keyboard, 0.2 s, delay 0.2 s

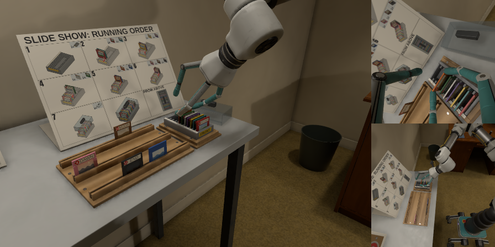R -7 268 657, -50 72 48, 51 69 -51, 56, tips 0 -34 199, 30 17 200, -30 17 199. Base. Camera 350, 0 45 89, 100 0 0

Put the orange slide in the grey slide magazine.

> f2 x15 index -2 0 0 middle 1 -1 0
